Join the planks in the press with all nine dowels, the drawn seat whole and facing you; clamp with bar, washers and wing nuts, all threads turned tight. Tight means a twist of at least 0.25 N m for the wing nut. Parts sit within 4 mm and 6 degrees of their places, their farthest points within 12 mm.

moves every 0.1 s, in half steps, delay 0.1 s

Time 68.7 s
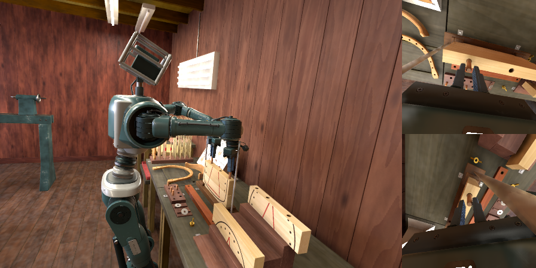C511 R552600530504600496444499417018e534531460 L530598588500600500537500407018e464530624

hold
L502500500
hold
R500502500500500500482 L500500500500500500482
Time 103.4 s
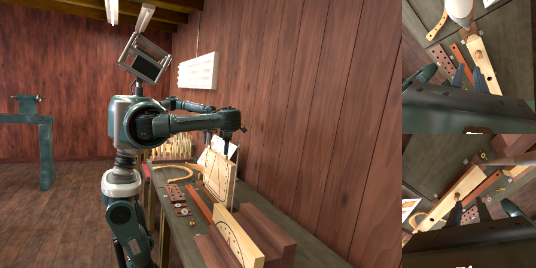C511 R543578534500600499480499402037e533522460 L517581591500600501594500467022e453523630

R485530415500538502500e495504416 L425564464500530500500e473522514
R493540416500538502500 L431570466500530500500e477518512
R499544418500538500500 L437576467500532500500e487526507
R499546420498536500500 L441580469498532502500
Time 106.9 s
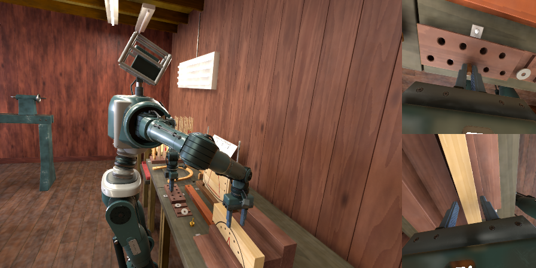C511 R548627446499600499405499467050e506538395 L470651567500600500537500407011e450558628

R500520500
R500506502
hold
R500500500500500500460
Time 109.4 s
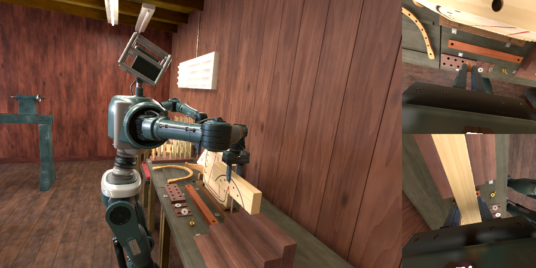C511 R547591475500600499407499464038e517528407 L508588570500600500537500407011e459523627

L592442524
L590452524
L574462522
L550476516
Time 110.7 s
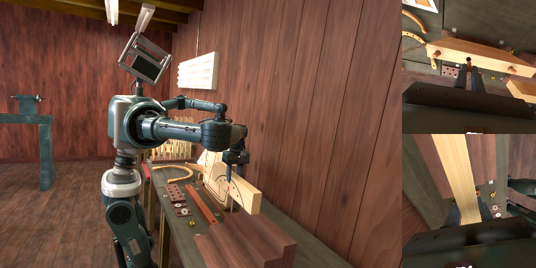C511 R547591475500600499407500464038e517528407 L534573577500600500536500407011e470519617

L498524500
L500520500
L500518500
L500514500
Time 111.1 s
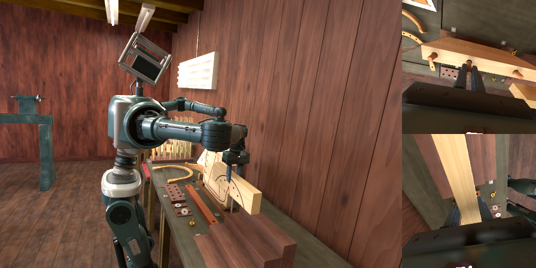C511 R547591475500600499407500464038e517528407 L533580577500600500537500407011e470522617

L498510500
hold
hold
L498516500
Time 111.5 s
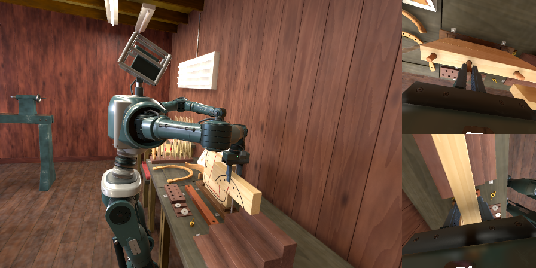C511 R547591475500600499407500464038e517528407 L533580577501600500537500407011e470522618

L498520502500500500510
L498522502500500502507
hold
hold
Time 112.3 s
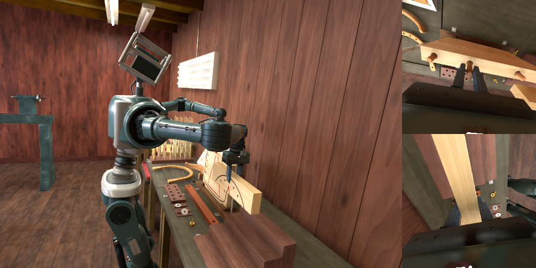C511 R547591475500600499407500464038e517528407 L533579577500600500537500407018e470522617

L500478498
L500496502
L500500502
hold
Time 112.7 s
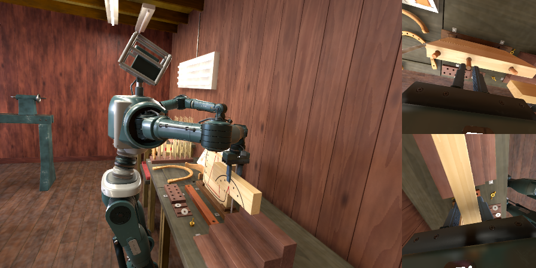C511 R547591475500600499407500464038e517528407 L534574577500600500537500407018e470518617

L498500500500500500482
hold
hold
hold
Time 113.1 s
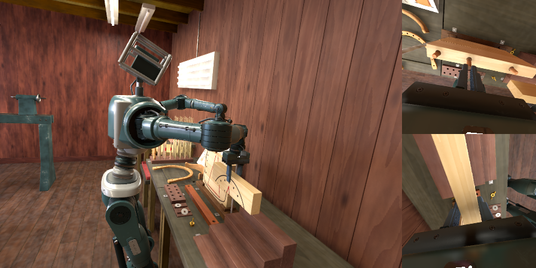C511 R547591475500600499407500464038e517528407 L534574577500600500537500407003e470518617

hold
hold
L500510500
L498526500
L498536500
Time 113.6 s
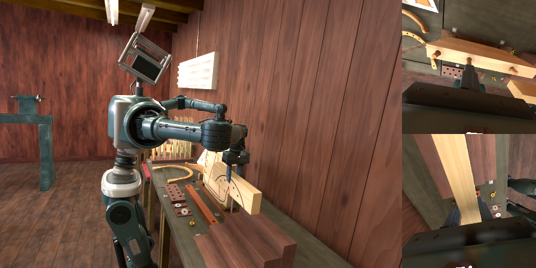C511 R547591475500600499407500464038e517528407 L534575577500600500537500407000e470519617

L496546502500500500500
L496552502
L496558504
L496556502
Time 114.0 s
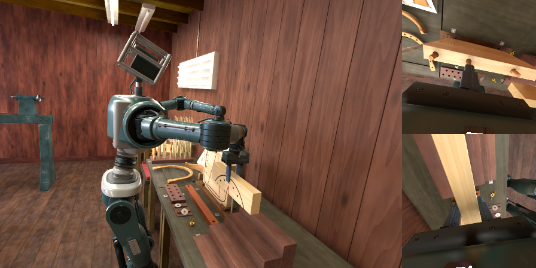C511 R547591475500600499407500464038e517528407 L533578577502600500537500407000e470520618

L494552503
L494544503
hold
hold
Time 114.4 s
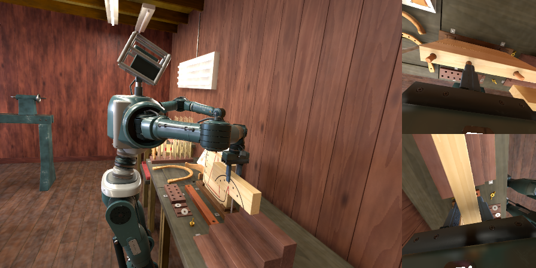C511 R546591475500600499407500464038e517528407 L534581577503600500537499407000e470522618

L498514502
L498490500501500506540
L492482495500496504540
L476486482498488500540
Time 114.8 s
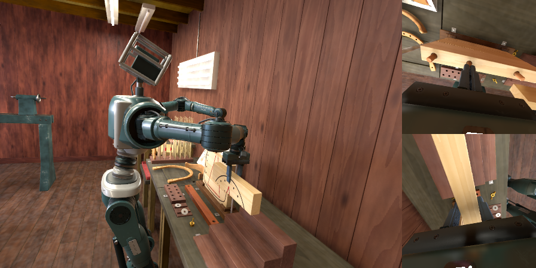C511 R547591475500600499407499464038e517528407 L534580577500600501537501407002e470522617

L455518468500478498534
L440548457500470500500e487506513
L434566451500466500500
R498496504 L435572447500462500500
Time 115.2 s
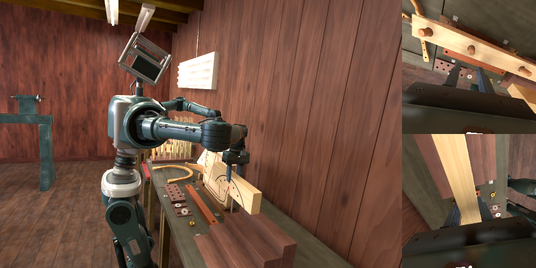C511 R547591475500600499407499464038e517528407 L524585570500600500553500415042e468522619

R494486519 L439576447498462500500
R489476537 L446578450498464500500
R481460562500498500500 L448584450498464500500
R475450578 L452584450500462500500
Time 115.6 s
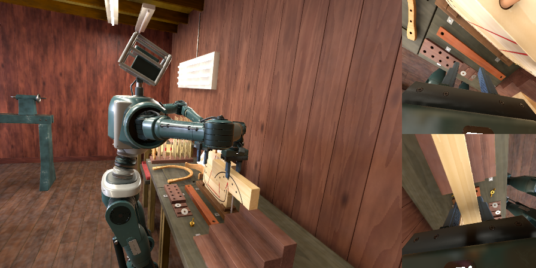C511 R546588480500600498407500464038e519527410 L511602559500600500573500432045e469527619

R471444589 L452584450500462500500e524542478
R471444589 L452584452498462500500e522546476
R472442591 L452584452498462500500
R474444591 L452584452500462500500
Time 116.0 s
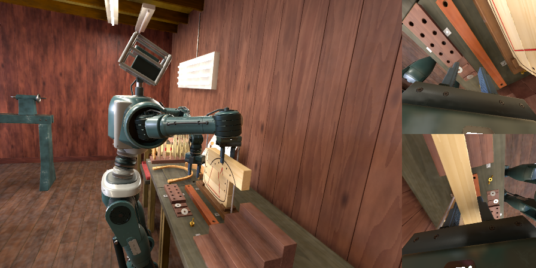C511 R541578497500600498407500464038e526521424 L503618550500600500588500452045e474537614

R474452593 L452584450500462500500
R476456596 L454584450500462500500
R478466600500500502500 L454580454500464500500
R481478604e503480604 L456576456500466500500
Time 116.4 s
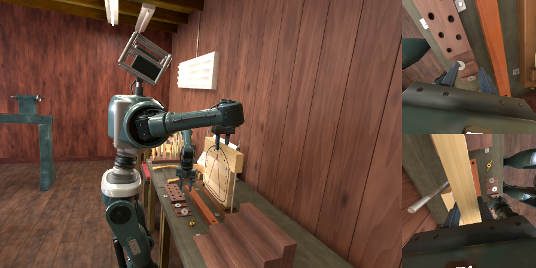C511 R535566519500600499407500464038e531515442 L491638538500600500598500480045e478552607

R481488608e495482607 L465562463500474500500
R485494606 L478542476498482500500
R487498605 L487520487498490500500
R489500601
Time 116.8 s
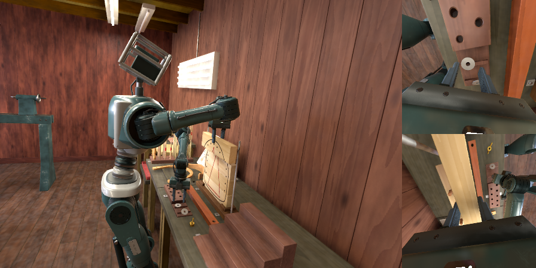C511 R531564542500600498407499464038e530512465 L485650532500600500600500498045e477564600

R489500581 L500500500
R492498553
R498498524
R501498508
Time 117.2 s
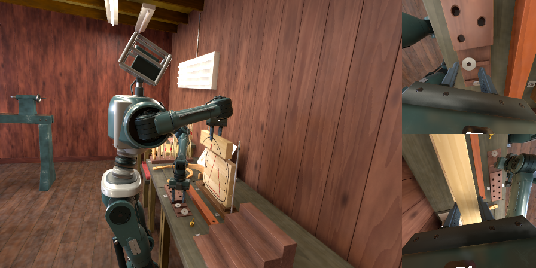C511 R529565557500600498407499464038e526513482 L485650532500600500600500498045e477565600

hold
hold
L500514502
L498530504
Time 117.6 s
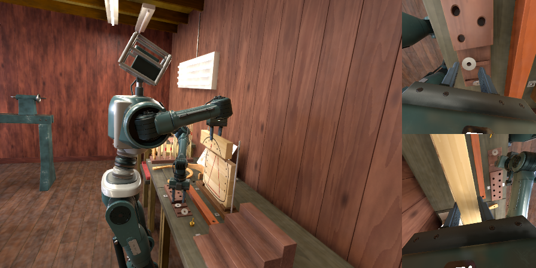C511 R529565558500600499407499464038e526513483 L485650532500600500600500498045e477565600

L498534502
L500526500502500498500
L500514498
L498506500500500500500
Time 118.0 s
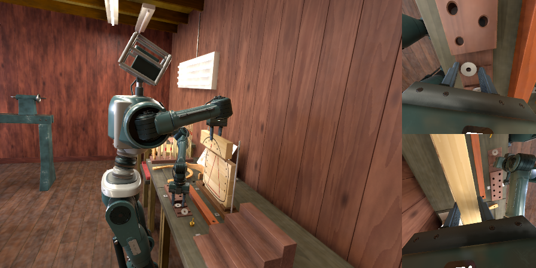C511 R529565558500600499407499464038e526513483 L485656532501600501600499498045e476568599

L498506500498500502460
L498506500500500502460
L496506500500500502460
L498506500500500500465
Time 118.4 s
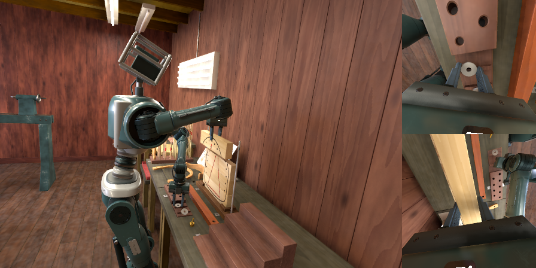C511 R529565558500600499407500464038e526513483 L485656532501600501600499498035e476568599

hold
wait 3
R519498510 L498484500
R538500523 L501458506500502500500e509470511
R549506530 L506432528500506500500
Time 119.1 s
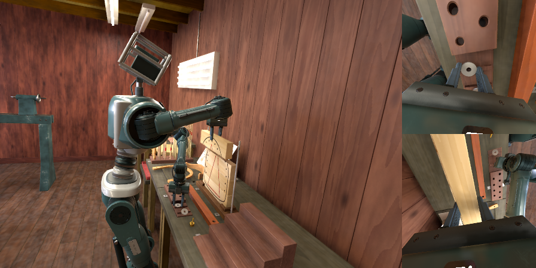C511 R531565558500600499407500464038e526513484 L484655532500600500600500498034e476568599

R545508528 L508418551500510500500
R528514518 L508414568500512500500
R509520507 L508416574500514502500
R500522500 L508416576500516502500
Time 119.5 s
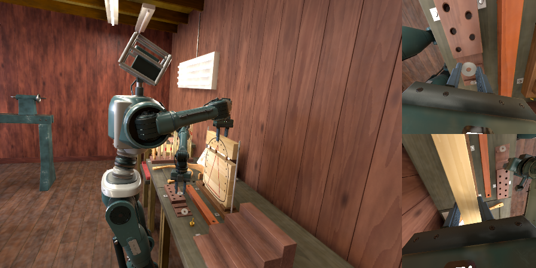C511 R539567564500600498407499464038e523516491 L486639541501600500600499492032e475555609

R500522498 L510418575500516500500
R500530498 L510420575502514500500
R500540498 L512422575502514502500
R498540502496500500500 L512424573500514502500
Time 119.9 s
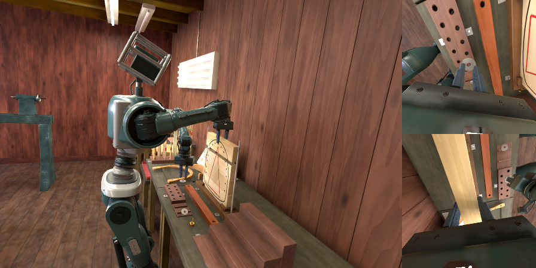C511 R540570563500600500407500464038e524518490 L488621557501600500598499481014e464539623

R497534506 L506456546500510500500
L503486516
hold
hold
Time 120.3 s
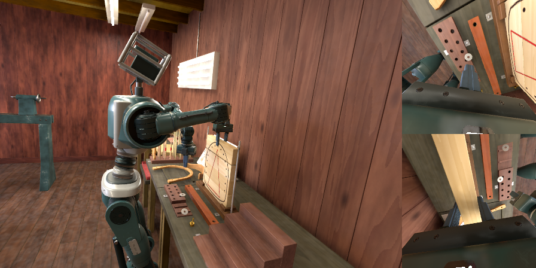C511 R539573563500600499407500464038e524520490 L489611567501600500597499474000e455532630

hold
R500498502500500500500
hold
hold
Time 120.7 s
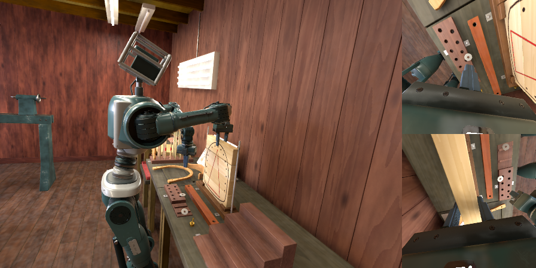C511 R539574563500600499407500464038e524520490 L489611567501600500597499474000e456532629

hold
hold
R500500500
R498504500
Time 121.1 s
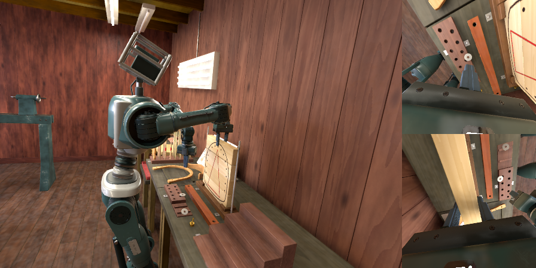C511 R540574563500600499407499464038e524520490 L489611567501600500597500474000e456532629

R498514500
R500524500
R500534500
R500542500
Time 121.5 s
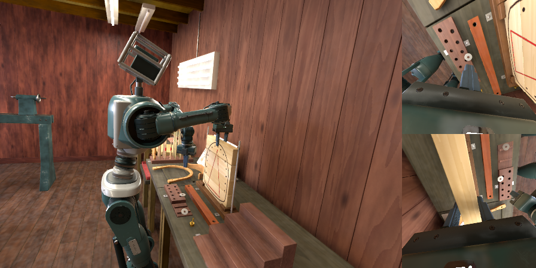C511 R539574563500600499407500464038e524520490 L489611566501600500597499474000e456532629

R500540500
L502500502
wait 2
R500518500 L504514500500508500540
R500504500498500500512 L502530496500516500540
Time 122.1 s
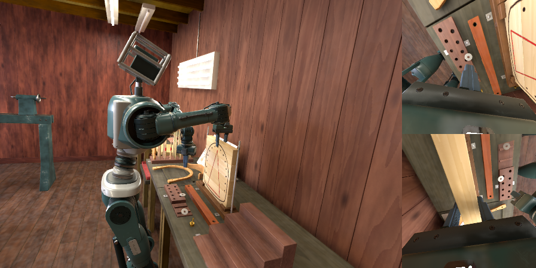C511 R539575563501600499407500464038e525520490 L489611566501600500597499474000e456532629

R500502500 L499548490498524500540
L497560486500530500535
R498498498 L497568484500534500500
L497570484500536500500
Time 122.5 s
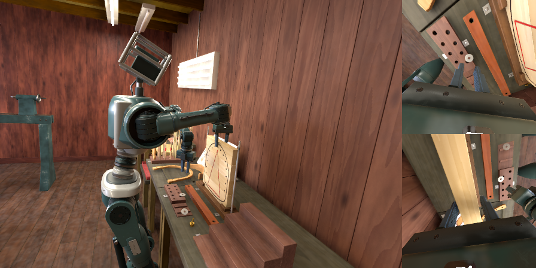C511 R539575564500600499407500464050e525520490 L489620565501600500591499459028e459537627

R500500500 L497570484500536500500
R500498500 L497572484500536500500
R500480500 L499568484500534500500e526532474
R500460500500500500506 L497564484500534500500e524530474
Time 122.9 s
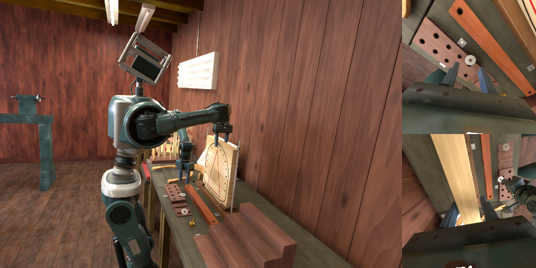C511 R539574563500600499407500464050e524520490 L488635561500600500577500436045e464545623

R496452496 L497548488500526500500e516524481
R487454489 L497536492500518500500e509520487
R461470461 L500518496e505508494
R434488435
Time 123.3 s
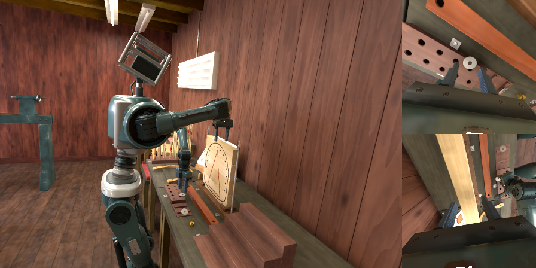C511 R538565562500600499407500464056e524515489 L488646559500600501563500422045e468551618

R419502421
R421510420
R431534426
R446560430
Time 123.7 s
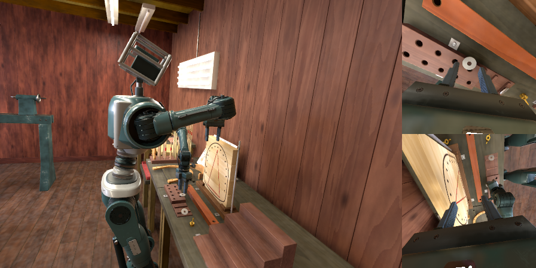C511 R523565548501600499407501464056e529512474 L488647559500600501563500422045e468551618

R469586442
R488600457
R501606466500500502500e512546475 L500502500
R505606469500500502500
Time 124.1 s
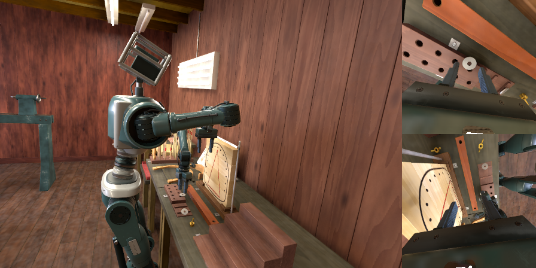C511 R516581536501600499407500464056e532519464 L488647559500600501563500422045e468551618

R508608471
R508610473
R510608473
R510608473
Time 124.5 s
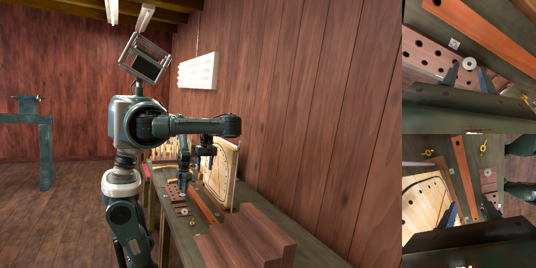C511 R517601530500600499407500464056e534530459 L488647559500600501563500422045e468551618

R508606473
R508600473
R506580479e497536490
R505554486502500502500e498520496
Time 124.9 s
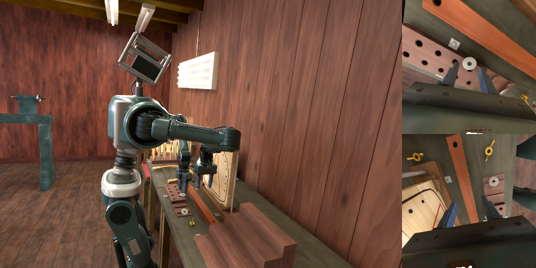C511 R519627523500600498407500464056e534542457 L488647559500600501563500422045e468551618

R503528494e498512500
R502508498500500500500e500504496
R500500500e500500500
Re500502498
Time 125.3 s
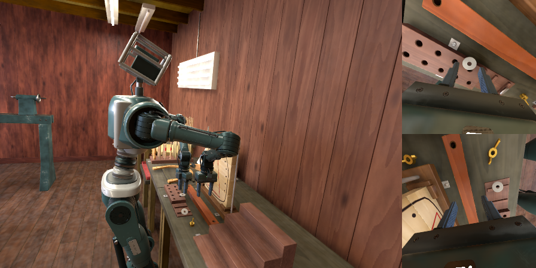C511 R520634521500600499407499463056e533545456 L488647559500600501563500422045e468551618

hold
hold
L502514500498502500500
L502530502
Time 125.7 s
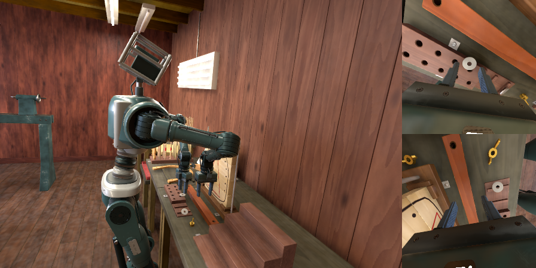C511 R520634521500600499407499463056e533546456 L488647559500600500563500422045e468551618

L502534502
L500526500
L500514500
hold
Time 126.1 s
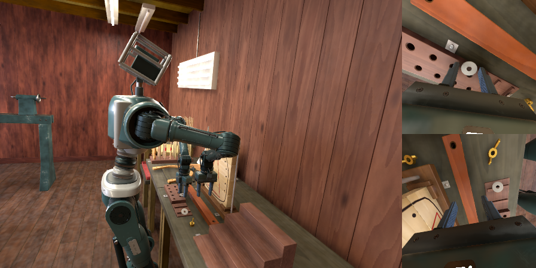C511 R520634521500600499407499463056e533546456 L488653559500600500562500421045e468554617

L500504500500500498460
L500504500500500498460
L500504500500500500460
L504504498498500500463
